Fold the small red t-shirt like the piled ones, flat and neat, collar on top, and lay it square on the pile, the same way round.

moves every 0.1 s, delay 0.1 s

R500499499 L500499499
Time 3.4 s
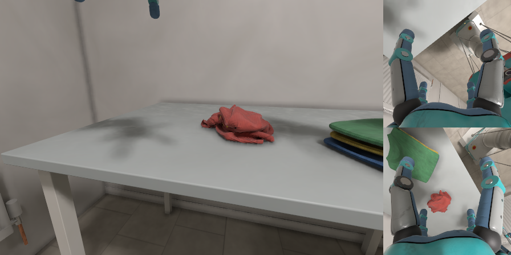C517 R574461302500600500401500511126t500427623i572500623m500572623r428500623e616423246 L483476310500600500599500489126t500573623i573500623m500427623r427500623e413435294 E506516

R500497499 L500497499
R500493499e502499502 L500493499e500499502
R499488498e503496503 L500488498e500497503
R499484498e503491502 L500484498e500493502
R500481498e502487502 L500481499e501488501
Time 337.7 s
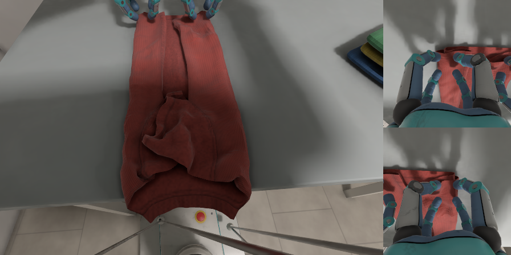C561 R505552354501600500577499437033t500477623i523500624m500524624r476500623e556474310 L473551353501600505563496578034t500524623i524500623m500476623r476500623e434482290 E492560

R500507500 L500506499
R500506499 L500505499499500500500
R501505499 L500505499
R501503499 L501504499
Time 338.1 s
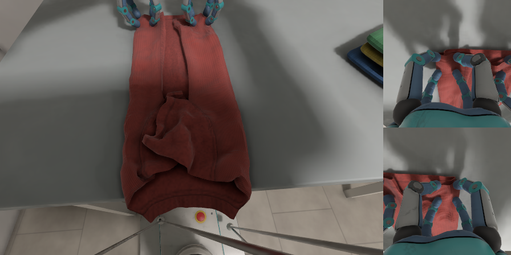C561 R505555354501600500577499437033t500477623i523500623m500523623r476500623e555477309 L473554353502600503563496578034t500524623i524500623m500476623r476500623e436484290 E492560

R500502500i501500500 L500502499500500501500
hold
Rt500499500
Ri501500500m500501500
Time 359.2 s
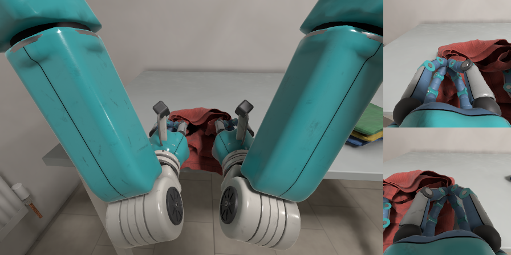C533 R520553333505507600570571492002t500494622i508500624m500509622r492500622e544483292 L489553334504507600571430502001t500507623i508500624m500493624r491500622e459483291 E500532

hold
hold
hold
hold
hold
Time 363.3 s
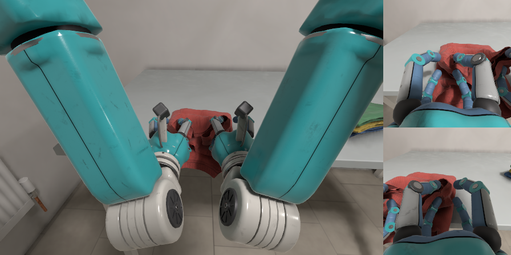C533 R520554332505507600570571492035t500476623i524500623m500524623r476500623e544483292 L489554334504507600571430502034t500524623i524500623m500476623r476500623e459484291 E500532

R500498494495500500500 L499498493495500500500
R500499492495500500500 L499498492495500500500
R500499491494500500500 L500498491494500500500
R500498490494500500500 L500498490494500500500
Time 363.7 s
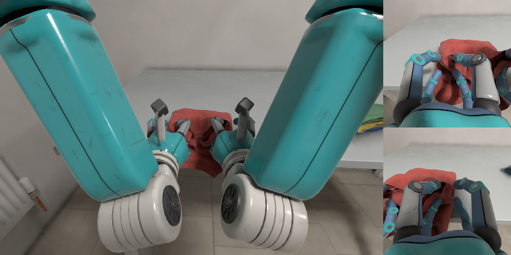C533 R520554330504515599570570486035t500476623i524500623m500524623r476500623e545481293 L488554331504515599571430507034t500524623i524500623m500476623r476500623e458481292 E500532

R500498490494500500500 L499498490494500500500
R500499490494500500500 L499498491494500500500
R500498491494500500500 L499498491494500500500
R500498491493500500500 L499498491493500501500
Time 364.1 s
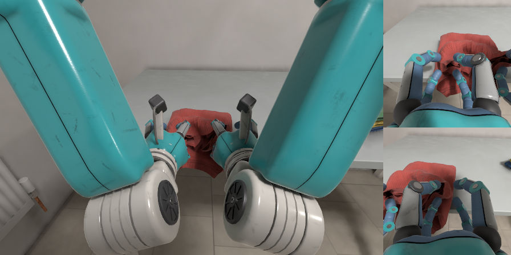C533 R520554326504524597570569480035t500476623i524500623m500524623r476500623e546478294 L488554327504524597571431514034t500524623i524500623m500476623r476500623e457477293 E500532

R500497491493500501500 L499496492493500501500
R499496491493500501500 L499495492493500500500
R499495491493501500500 L499495491492500500500
R499495491492501500500 L499495491492500500500
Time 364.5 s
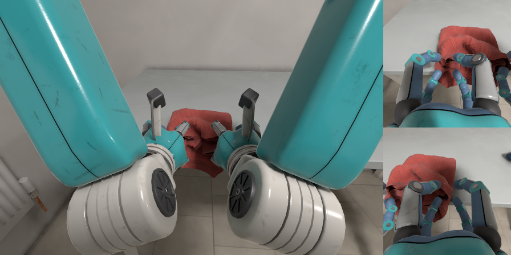C533 R519553322503534594569567473035t500476623i524500623m500524623r476500623e548474295 L488553324504534594572433521034t500524623i524500623m500476623r476500623e455473294 E500532

R500495490492500500500 L499494491493500500500
R500494490493500500500 L499494491493500501500
R500493490493500500500 L499493491493500501500e497486501
R499494491494500500500e505493501 L499493492494500500500e498487500
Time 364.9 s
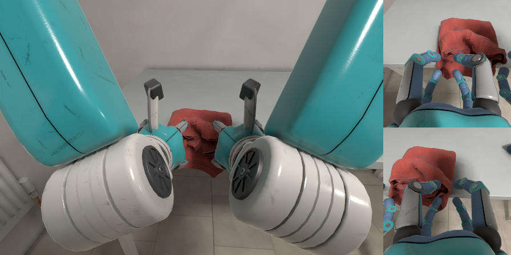C533 R519552318504545589569563465035t500476623i524500623m500524623r476500623e551469295 L487552320504545589572437528034t500523623i524500623m500476623r476500623e452468294 E500532

R500496495496500500500e500493500 L500496495496500500500
hold
hold
hold
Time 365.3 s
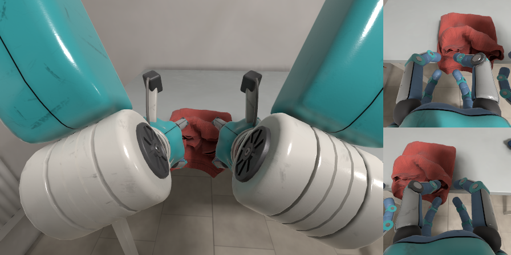C533 R519550316503550586569561462035t500476623i524500623m500524623r476500623e551465295 L487550318504550586572439532034t500523623i524500623m500476623r476500623e451464294 E500532

L500499499
hold
hold
L499499499
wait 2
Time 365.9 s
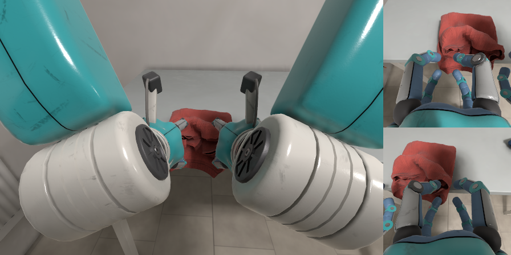C533 R519550316503550586569561462035t500476623i524500623m500524623r476500623e551465295 L487551318504550586572439532034t500523623i524500623m500476623r476500623e451464294 E500532

hold
R501492508497497500500 L501494504495500500500
R502486517494494499500 L501490509489500501500
R502483521493493499500 L502489512486500501500
R502485521493492499500 L502490512486500501500
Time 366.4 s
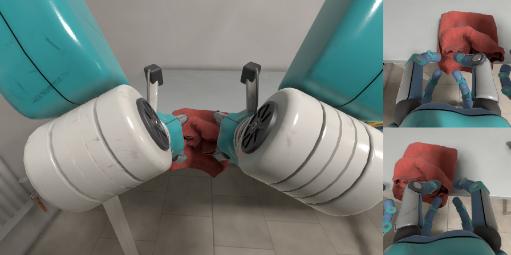C533 R519548320500554584571559462034t500476623i524500623m500524623r476500623e555460295 L487549320503557582573442537034t500523623i524500623m500476623r476500623e448460295 E500532

R501487521493492500500 L501490512486500500500
R501489521493492500500e516478496 L501491511486500500500
R501491521493492499500e514481496 L502492511486500501500
R501492521493492499500e518488497 L502494511486500501500
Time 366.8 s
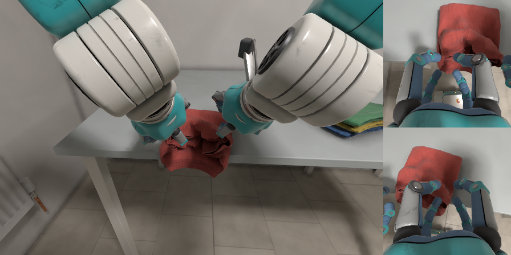C533 R519543329491562578576555465034t500476623i524500623m500524623r476500623e564449294 L488546325503573568573452549034t500523623i524500623m500476623r476500623e441451294 E500532

R501494521493493499500e523497499 L502495512487500501500
R500496522493492499500e523502500 L502496512487500501500
R499498523493490499500e519503500 L501497513487500500500
R498500524494488498500e513503500 L501498513487500500500
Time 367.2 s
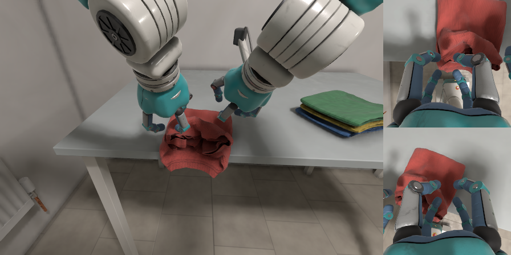C533 R520541337484569571580551468034t500476623i524500623m500524623r476500623e572447294 L489545329502584554573462556034t500523623i524500623m500476623r476500623e439446293 E500532

R497502526495487498500e501503501 L502500514488500501500
R497503528496487498500e489500501 L503500515488500501500
R495504528496487497500 L503501514488500501500
R494506527495487497500 L502502514488500501500
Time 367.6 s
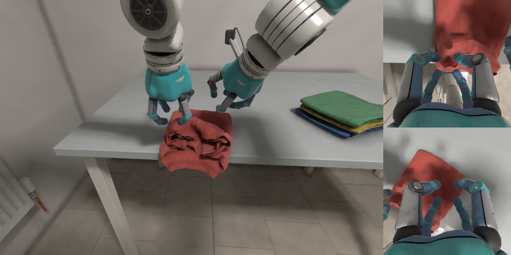C533 R519543350474576560587545481034t500476623i524500623m500524623r476500623e573448294 L490545336501594535573475563034t500523623i524500623m500476623r476500623e438449294 E500532

R493505526496487498500 L502503512488500501500
R493504523496487499500e463510500 L502503510488500500500
R494504516496488498500e478513501 L501502507489500500500
R497506509496491497500e494516503 L500502504491500500500
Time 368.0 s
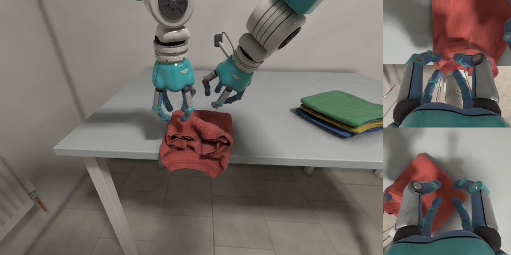C533 R516546361465580549591542496034t500476623i524500623m500524623r476500623e558449294 L491546341501599517573488567034t500523623i524500623m500476623r476500623e438459296 E500532

R499507507496493497500 L501501503493500501500
R498508506498495499500 L501504502495500501500
R496509505 L500507501497500500500
R496513504500499500500 L500511500497500500500
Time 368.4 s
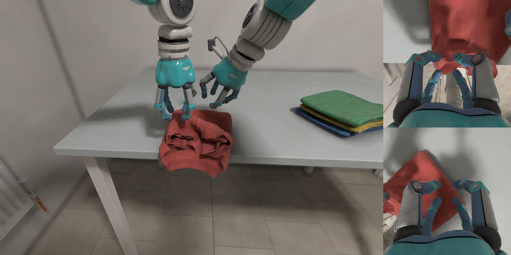C533 R515549365464584540592538503034t500476623i524500623m500524623r476500623e556455295 L491548342500600506573496568034t500523623i524500623m500476623r476500623e440466297 E500532

R497514504 L500514500
R498513503 L499514500498500500500
R498512502 L500514499498500500500
R499509500 L500511499
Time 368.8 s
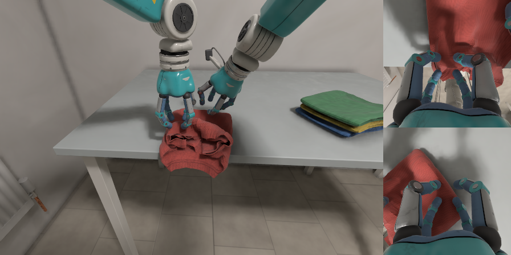C533 R514556367463584540592539504034t500476623i524500623m500524623r476500623e554463296 L491554343500600501573499568034t500523623i524500623m500476623r476500623e443472296 E500532

R500507499 L500510499
R500505499 L500508500
R500506499 L500508499
R500505499 L500507499
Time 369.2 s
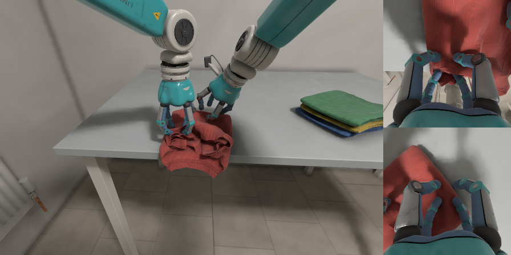C533 R513560368463584540592539504034t500476623i524500623m500524623r476500623e554467296 L491559343500600500573500568034t500523623i524500623m500476623r476500623e444476296 E500532

R500503499 L500506499
R500502499 L500506499
R500502499 L500506499
hold
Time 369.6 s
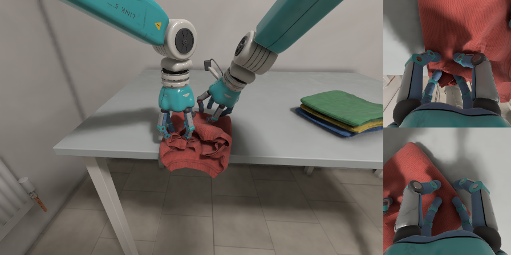C533 R514562368463584540592539504034t500476623i524500623m500524623r476500623e554469296 L491563343500600501573499568034t500523623i523500623m500476623r476500623e445479296 E500532

hold
Li501500500m500500501
Rr499500501
Lt500501500
hold
Lt500501501
hold
Rm500501500
R500500499 L500501499m500499500
Lr500500501
R500501499 L500502499i501500501
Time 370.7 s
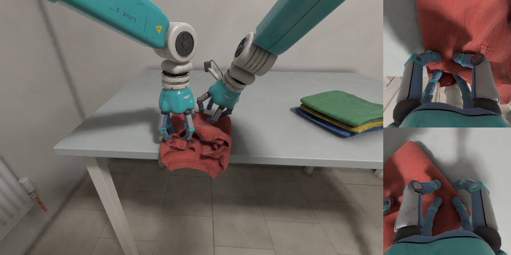C533 R514563368463584540592538504034t500476623i524500623m500523623r477500623e554470296 L491563343500600501573499568033t500523623i524500623m500477623r476500623e445479296 E500532

R500501499
hold
R499500500 Lt500502500r499500500
Rr498500500
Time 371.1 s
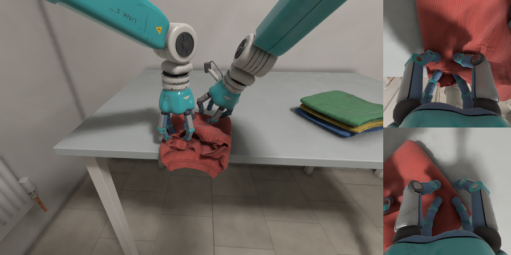C533 R514563368463584540592538504034t500476623i524500623m500523623r477500623e554470296 L491564343500600501573499568033t500523623i524500623m500477623r477500623e445480296 E500532

R500500499
hold
Rm500502501 Lm500498501
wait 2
R500500500
R500501500r497500501
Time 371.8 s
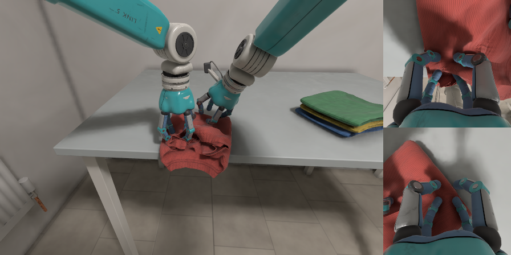C533 R513564368463584540592538504034t500476623i524500623m500523623r477500623e554471296 L491564343500600501573499568034t500524623i523500623m500476623r476500623e445480296 E500532

L500501499
R500501499 Lr499500501
hold
Li502500500
L499501498t500501501
Rm500503501r497500502 L499501497
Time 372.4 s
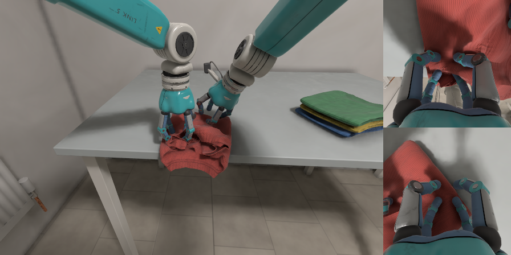C533 R513564368463584540592538504034t500476623i524500623m500523623r477500623e554471296 L491564343500600501573499568034t500524623i524500623m500476623r476500623e445480296 E500532

R500501499 L499501497
L499501496
L498501495
L498501495
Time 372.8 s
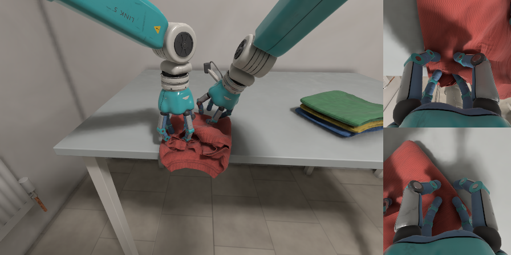C533 R513564368463584540592538504034t500476623i524500623m500523623r477500623e554471296 L491563342500600501573499568035t500524624i524500623m500476623r477500623e444479296 E500532

L498501495
L497501494i500500501
L497502493r498500500
L497502493t500499499
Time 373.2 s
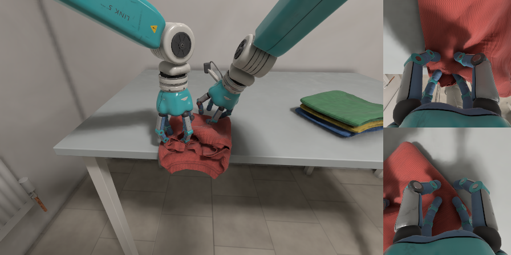C533 R513564368463584540592538504034t500476623i524500623m500523623r477500624e554471296 L490563341500600501573499568036t500525624i524500623m500476623r477500623e443478296 E500532

Rm500504502 L496501492m500498500
L496501492t500498499
Rr496500500 L496502492
L496502491t500498499i500500499
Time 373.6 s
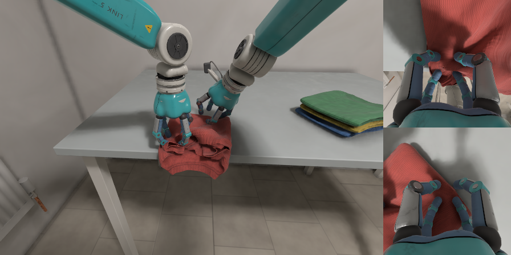C533 R513564368463584540592539504034t500476623i524500623m500524623r476500624e554471296 L489564339500600501573499568036t500525623i524500624m500476623r476500623e440476297 E500532

Rr497500500 L496501493t500497499i499500499
Rm500504501
L499501497i497500499m500502499r501500499
Rr499500501 Lt500495499i492500498m500507498r507500498
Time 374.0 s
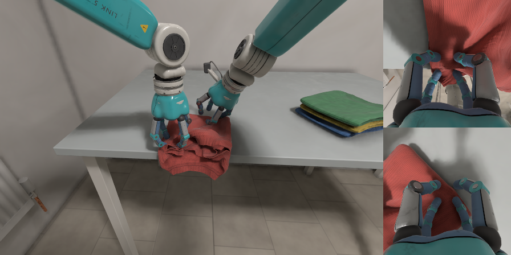C533 R513564368463584540592539504034t500476623i524500623m500523623r475500623e554471296 L488564337500600501573499568036t500525623i524500623m500476623r476500623e439474297 E500532

Lt500492497i488500496m500512496r512500496
Lm500510497r510500497
Rr499500501 Lt500495498i494500498m500506498r506500498
Lt500499500i500500501m500500501r500500501
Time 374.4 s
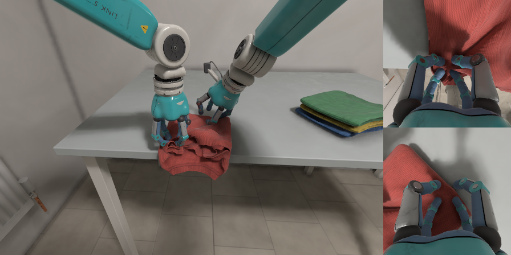C533 R513564368463584540592539504034t500476623i524500623m500524623r475500623e554471296 L488564337500600501573499568020t500519621i514500620m500485620r486500620e439475297 E500532

Rm500504501r499500501 L499500499499500500500m500498501
Lt500501501i503500502m500497502r497500502
Rr500500501 L500500498t500512505i515500506m500485506r486500506
L500500497t500535506i540500507m500461507r461500507
